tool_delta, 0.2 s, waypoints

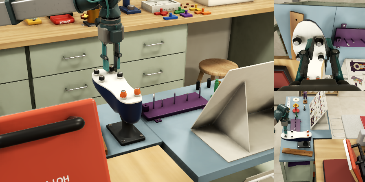R -78 495 1206, 0 100 0, 86 0 51, 26. Base. Camera 667, 0 44 90, 100 -1 0

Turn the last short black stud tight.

R500500500500500496500 B500500500
